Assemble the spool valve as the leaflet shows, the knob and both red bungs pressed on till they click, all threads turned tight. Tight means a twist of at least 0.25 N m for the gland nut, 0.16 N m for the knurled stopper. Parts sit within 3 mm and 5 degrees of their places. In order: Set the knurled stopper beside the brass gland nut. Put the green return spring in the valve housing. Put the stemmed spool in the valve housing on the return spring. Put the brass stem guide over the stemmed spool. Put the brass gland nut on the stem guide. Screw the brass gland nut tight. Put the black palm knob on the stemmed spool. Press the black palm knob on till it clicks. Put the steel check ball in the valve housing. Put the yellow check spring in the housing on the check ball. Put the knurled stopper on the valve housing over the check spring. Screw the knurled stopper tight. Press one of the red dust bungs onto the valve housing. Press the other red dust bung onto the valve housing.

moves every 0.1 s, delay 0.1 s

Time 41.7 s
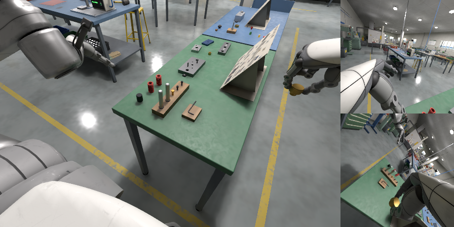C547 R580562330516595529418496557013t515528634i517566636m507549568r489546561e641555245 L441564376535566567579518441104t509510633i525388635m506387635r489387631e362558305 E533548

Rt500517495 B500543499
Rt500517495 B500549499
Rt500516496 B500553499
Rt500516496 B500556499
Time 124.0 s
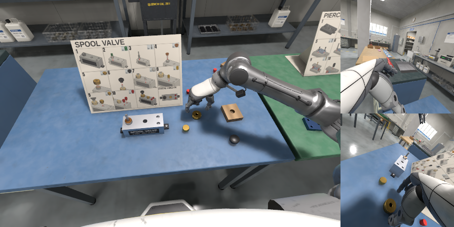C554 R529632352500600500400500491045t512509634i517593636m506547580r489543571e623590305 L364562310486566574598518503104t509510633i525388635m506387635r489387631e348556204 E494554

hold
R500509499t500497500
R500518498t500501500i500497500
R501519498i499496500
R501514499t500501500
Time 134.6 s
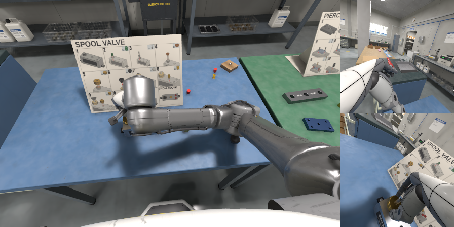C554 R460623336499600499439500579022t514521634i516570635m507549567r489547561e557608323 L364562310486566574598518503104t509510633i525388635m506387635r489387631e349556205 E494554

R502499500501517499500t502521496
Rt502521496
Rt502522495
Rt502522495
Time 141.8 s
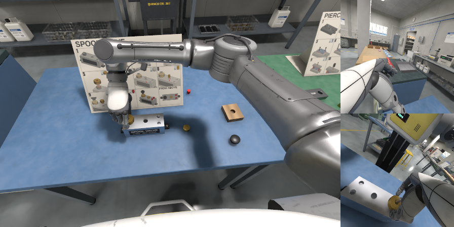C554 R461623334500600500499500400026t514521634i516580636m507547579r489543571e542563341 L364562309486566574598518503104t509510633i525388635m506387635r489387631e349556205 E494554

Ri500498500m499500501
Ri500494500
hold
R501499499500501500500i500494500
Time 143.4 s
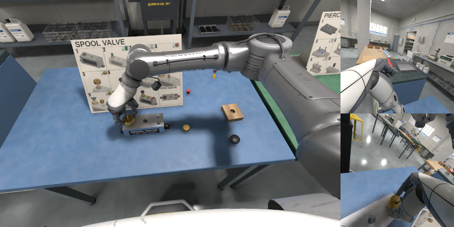C554 R460623334502600500411502454020t514524634i517573636m507548571r489544563e567562343 L364562310486566574598517503104t509510633i525388635m506387635r489387631e349556205 E494554

R501500501500549501500t502522494m500500497
R501500501501549502500t502522494m500501497r500501498
R501500501502550501500t501522494
R502499502501551501500t501522494r500502499
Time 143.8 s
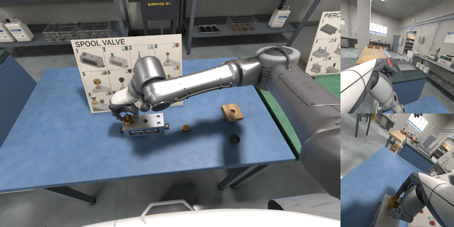C554 R460623334501600499404501526020t514524634i516573636m507548568r489545561e572575339 L364562310486566574598518503104t509510633i525388635m506387635r489387631e349556205 E494554

R502499502501551500500t501522495
R502500502501551499500t501522494
R502499501502549499500t501522494
R502499501502531499500t501522494
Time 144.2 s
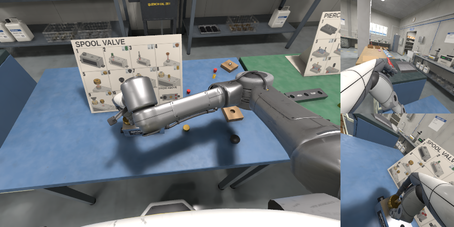C554 R460623335499600499449501586021t514523634i517572636m507548568r489547560e559589335 L364562310486566574598517503104t509510633i525388635m506387635r489387631e349556205 E494554

R502499500501511499500t501523494
R503499500501502499500t501523494
Rt501524494
R501499499500500500500t501523494
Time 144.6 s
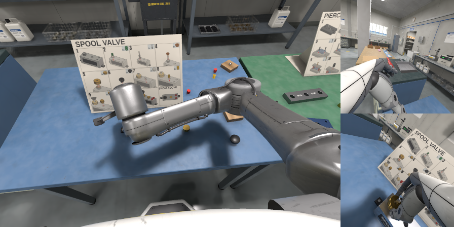C554 R460623335499600500458500591021t514523634i517572636m507548568r489547560e556591334 L364562310486566574598518503104t509510633i525388635m506387635r489387631e349556205 E494554

Rt501523494
Rt501524494
Rt501524494
R501499499500500500500t501523494
Rt501523494
Rt501523494
Rt501524494
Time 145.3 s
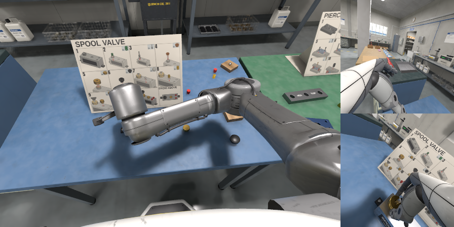C554 R460623335499600499458500591021t514523634i516572636m507548568r489547560e556591333 L364562310486566574598518503104t509510633i525388635m506387635r489387631e349556205 E494554

Rt501524494
Rt500512498i501489497
R502499500501499499500t500499500i500499500
R502499500501487499500i500501500
R502499499500468500500
R502499498500455500500t500501500i500501500
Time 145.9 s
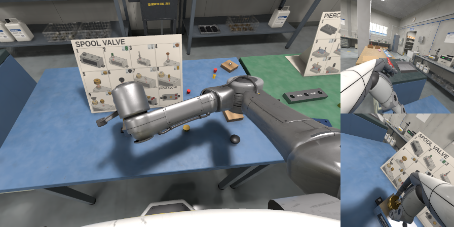C554 R460623335500600500445500584024t514521634i516574636m507548568r489547560e558590334 L364562310486566574598517503104t509510633i525388635m506387635r489387631e349556205 E494554

R502499498500450500500t500500499e534469510
R501499498499449501500t499496500i500503500
R501499498498449501500i501503500
R501498498498449501500t500498500i501503499
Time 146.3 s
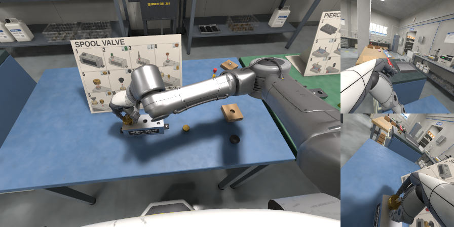C554 R460624334502600501401502514028t513518634i516577636m507548568r489547560e572572340 L364562309486566574598518503104t509510633i525388635m506387635r489387631e349556204 E494554

R501498499499451501500t500501500m500499503r500499502
R502498500499453501500t501503500i500502500m500499506r500499505e480469508
R502497499498452501500m500500506r500499506
R501497497498451501500t500503500m500500507r500499506
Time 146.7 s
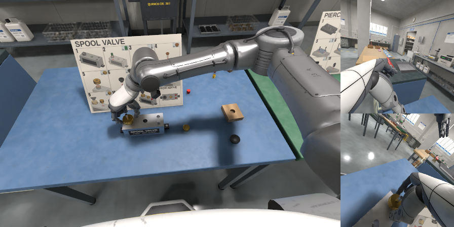C554 R460623334501600501417501444027t514520634i517580636m507547573r489545565e565558343 L364562309486566574598518503104t509510633i525388635m506387635r489387631e349556205 E494554

R501497497499450500500m500500506r500499505
R502498497499449499500m500499505r500498504
R502498497499449499500m500500503r500499503e448502495
R501499498499457499500i499500500
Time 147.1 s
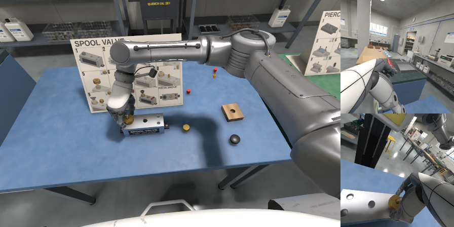C554 R461623334499600500479500402025t514522634i517580636m507547579r489543570e547561342 L364562309486566574598518503104t509510633i525388635m506387635r489387631e349556204 E494554

R501499498499477499500m500500501
R501499498500493499500
hold
hold
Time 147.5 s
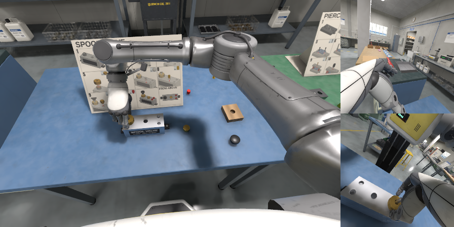C554 R461623334500600500499500400026t514521634i516580636m507547580r489544571e541561341 L364563309486566574598518503104t509510633i525388635m506387635r489387631e349556205 E494554

Ri500496500
Ri500494500
R501499499500501500500i500493500
Ri500493500
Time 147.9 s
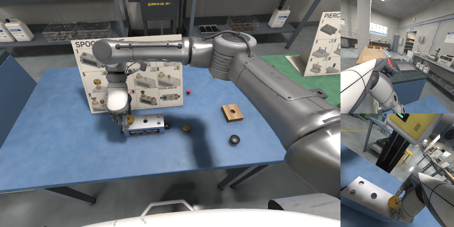C554 R461623334500600500499500400024t514521634i516575636m507547580r489544571e541561341 L364563309486566574598517503104t509510633i525388635m506387635r489387631e349556204 E494554

Ri500493500
Rt500505499i500494498
R501500499500501500500t501514497i502487496m500500498r500500498
R501500500500505500500t502522495i503481493m500500496r500500497
R501499500501521500500t502523495i504479494r500500497e519499503
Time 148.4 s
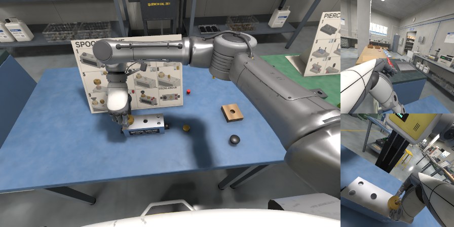C554 R461623334500600500497500400021t514522634i516572635m507547579r489544570e542562342 L364563309486566574598518503104t509510633i525388635m506387635r489387631e349556205 E494554

R501499500501538500500t502522495i503479493m500500497r500500497
R501499500500547501500t502522495m500500497r500500497e545499504
R501499500500551501500t502521495i502478493m500500497r500500497
R501499501500551501500t502521495m500500497r500500497
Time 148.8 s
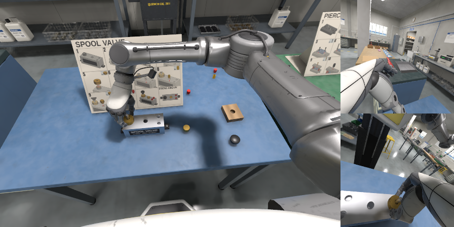C554 R460623334501600501442501418020t514524634i517573635m507547574r489544566e559560343 L364562309486566574598518503104t509510633i525388635m506387635r489387631e349556205 E494554

R501500501500549501500t501521495m500500497r500501497
R501500501500547501500t501521495m500500497r500501497e529509496
R501499501500546502500t501521495m500500497r500501497e524532492
R502499501501548502500t501521495m500501497r500501498
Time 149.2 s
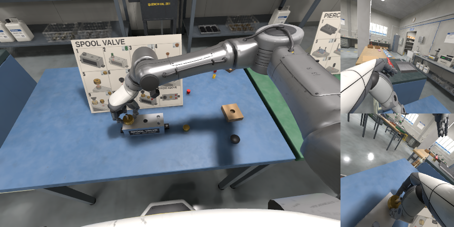C554 R460623334502600499403502478020t514524634i516573635m507547571r489545562e572564342 L364562310486566574598517503104t509510633i525388635m506387635r489387631e349556205 E494554

R502500501501550501500t501521495
R501500501501551500500t501520495r500502499
R501500501502552500500t501520495m500501499
R502499501502552500500t501521495e466530492
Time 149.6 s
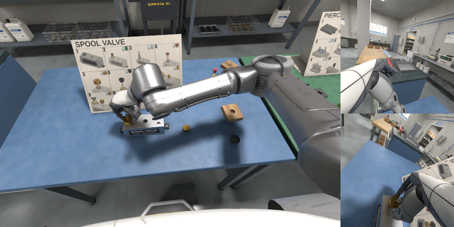C554 R460623335500600499414501550020t514524634i516573635m507548568r489546560e568582337 L364562310486566574598517503104t509510633i525388635m506387635r489387631e349556205 E494554

R502499501501551500500t501521495e459519494
R502499501501536499500t501521495
R502499500502515499500t501521495
Rt501522494
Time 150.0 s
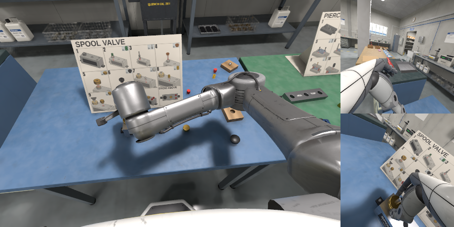C554 R460623335499600499458501591021t514523634i516572635m507549568r489547560e557588335 L364563310486566574598517503104t509510633i525388635m506387635r489387631e349556205 E494554

Rt501522495
Rt501522494
R501499500t501522494
R500499499t501522495
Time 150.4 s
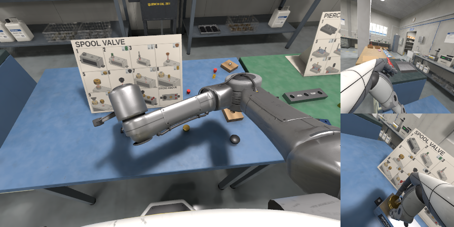C554 R460623335500600500459500591021t514523634i516572635m507549568r489547560e556588335 L364562310486566574598518503104t509510633i525388635m506387635r489387631e349556205 E494554

R500499499t501522495
Rt501522495i503479494
Rt501523495
Rt502523495
Rt502521495i503482494
Rt500509498i501492498
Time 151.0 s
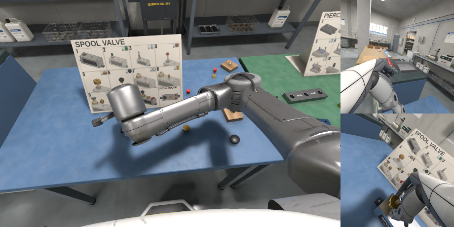C554 R459623335500600500459500591021t514522634i517572636m507549567r489547560e555588335 L364562310486566574598518503104t509510633i525388635m506387635r489387631e349556205 E494554

R501499499500499500500t500499500i499500500
R500499499500485500500i500501500
R500499498500465500500e530481508
R502500498500453500500t500500499i501501500
R503499499499449501500t500499500i500502500
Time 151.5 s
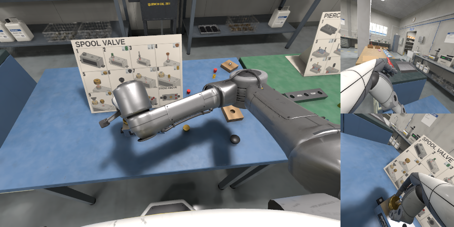C554 R459624335501600501430500571025t514520634i517573636m507549567r489547560e566581338 L364562310486566574598517503104t509510633i525388635m506387635r489387631e349556205 E494554

R502498499498448501500t500496500i500504500
R501498499499449501500t500497500
R501498498499451501500t500499500i500503500m500500501r500499501
R502498499498454501500t501502500i500503500m500499506r500498505
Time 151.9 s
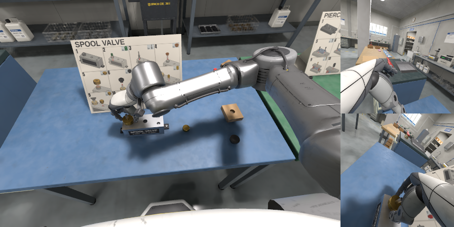C554 R459624334502600501400502502029t513517634i517577636m507549567r489547560e571562342 L364562309486566574598518503104t509510633i525388635m506387635r489387631e348556204 E494554

R503498500498456501500t501504500m500498508r500497507
R502497500499456501500m500498508r500497507
R502497498499453501500m500500506r500499506
R502498497499451500500m500500504
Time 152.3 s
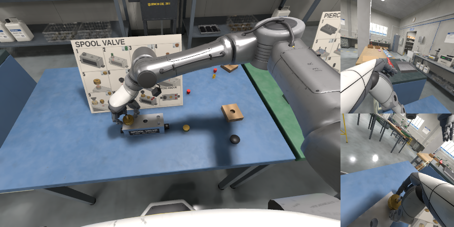C554 R460624334500600502421501438026t514521634i517580636m507547576r489543568e561556344 L364562309486566574598518503104t509510633i525388635m506387635r489387631e349556205 E494554

R502498497499449499500m500500503
R502498498499449499500m500500502r500500501
R502499498499455499500
R502499498499474499500e470498496
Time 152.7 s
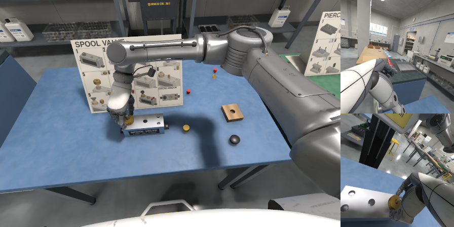C554 R461623334499600500485500401026t514521634i517580636m507547580r489544571e543560342 L364562309486566574598518503104t509510633i525388635m506387635r489387631e349556204 E494554

hold
hold
hold
Rt500500501i500497500
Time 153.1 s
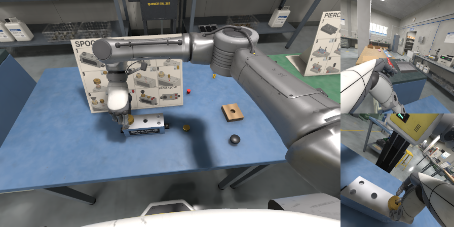C554 R461623334499600499499499400026t514521634i517580636m507547580r489544571e541558342 L364562309486566574598518503104t509510633i525388635m506387635r489387631e349556205 E494554

Ri500494499
R501500499501501500500i500494500
Ri500495500
R501499499500501500500t500500499i499496500
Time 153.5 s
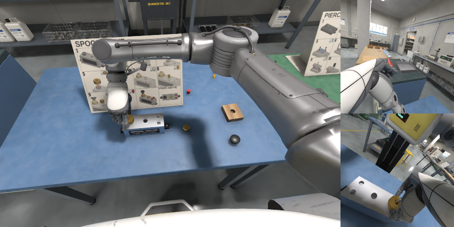C554 R461623334500600500499500400024t514521635i517575635m507547580r489544571e541558342 L364562309486566574598517503104t509510633i525388635m506387635r489387631e349556205 E494554

Rt501507499i500496499
Rt501515497i501489497m500500498r500500498
R501499499500504500500t502522495i503482494m500500496r500500497
R501499499500521500500t502523495i503479494r500500497
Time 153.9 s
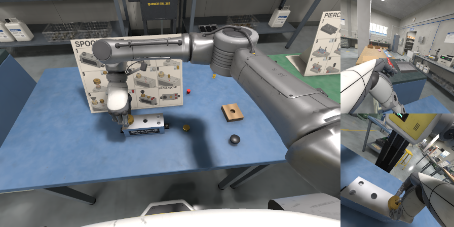C554 R461623334500600500498500400021t514522634i516574635m507547580r489544570e541558342 L364562309486566574598518503104t509510633i525388635m506387635r489387631e349556205 E494554

R501499499500539500500t502523495m500500497r500500497
R501499500500548500500t502522495m500500497r500500497e544496504
R501499500500550501500t502522495m500500497r500500497
R500499500501549501500t502521495m500500497r500500497
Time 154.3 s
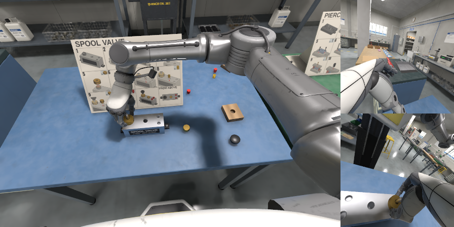C554 R460623334501600500442501418019t514525634i517574635m507547574r489544566e558557344 L364562309486566574598518503104t509510633i525388635m506387635r489387631e349556204 E494554

R500500501501546501500t502521495m500500497r500501497
R501500501500544501500t502521494i503478493m500500497r500501497e526497498
R501499500500543502500t502521494i503479493m500500497
R501500500501544502500t501521495m500501497r500501498
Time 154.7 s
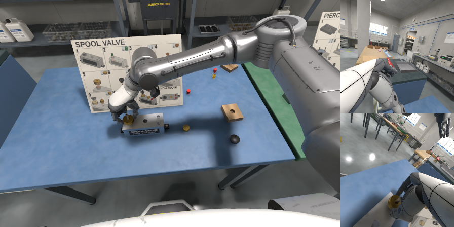C554 R460624334502600500403502474019t514525634i517574635m507547571r489545562e570556343 L364563310486566574598517503104t509510633i525388635m506387635r489387631e349556205 E494554

R501499500501547501500t501521495
R501499501501550501500t501521495i502479494r499502499
R501499501501551501500t501521495m500501499
R501499501502552500500t502521495
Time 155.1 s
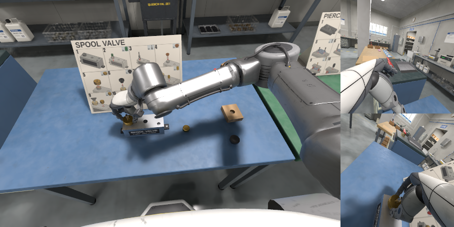C554 R460624334501600499406501535020t514524634i517573635m507548568r489546561e571571340 L364563309486566574598517503104t509510633i525388635m506387635r489387631e349556204 E494554

R502499501502552499500t501521495
R502499501502544500500t502521495
R502499501501524500500t502522495
R502499500501507499500t502522495
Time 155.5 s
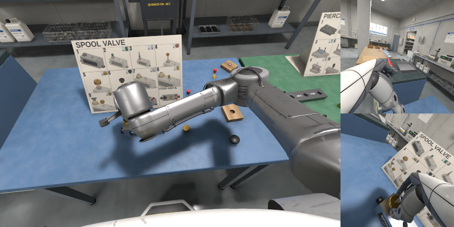C554 R460624335499600499458500591021t514524634i517573635m507549568r488547560e557586336 L364563310486566574598517503104t509510633i525388635m506387635r489387631e349556205 E494554

R502499500t502523494
Rt502522494
Rt501514497i501488497
Rt500502500i500498500
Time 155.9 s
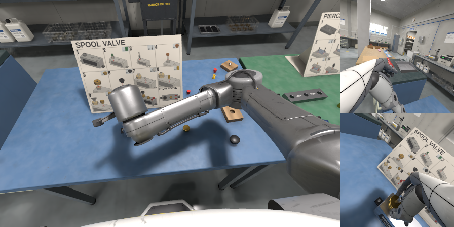C554 R460624335500600500460500592021t514524634i517573635m507549568r488547560e556586336 L364563310486566574598518503104t509510633i525388635m506387635r489387631e349556205 E494554

R502499500500492500500t500499500i500501500e507491505
R501499500500472500500
R501499499500456500500i500501500
R502499498500450500500t500500499
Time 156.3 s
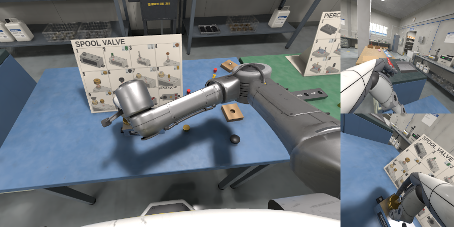C554 R460624335501600500429501571024t514521634i517575635m507549568r488547560e565579338 L364562310486566574598518503104t509510633i525388635m506387635r489387631e349556205 E494554

R501498498500448501500t499497500i500503500e528464508
R501498498499448501500t500497500i501503500
R501498498499450501500t500499500i501502499
R501497499499453501500i500501500m500500501
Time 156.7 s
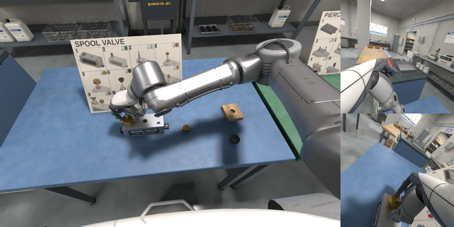C554 R460624334502600501400502501028t513519634i517578635m507549568r488547560e571560342 L364562309486566574598518503104t509510633i525388635m506387635r489387631e349556205 E494554

R501497500499456501500t500502500i499501500m500499506r500498505e482460506
R501497500499457501500r501497507e481497502
R501498497498456500500m500500506r501497507
R502498496498453500500t500501500i500501500m500500506r500499506
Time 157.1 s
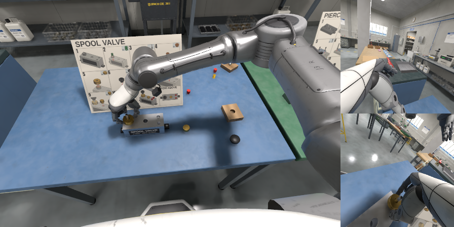C554 R460624335501600501416501446026t514521634i517579635m507548573r489544566e566553344 L364562309486566574598518503104t509510633i525388635m506387635r489387631e349556205 E494554

R501498497499451500500m500499506r500500504
R501498497499449500500
R502498498499448499500
R502499498500461499500m499500502
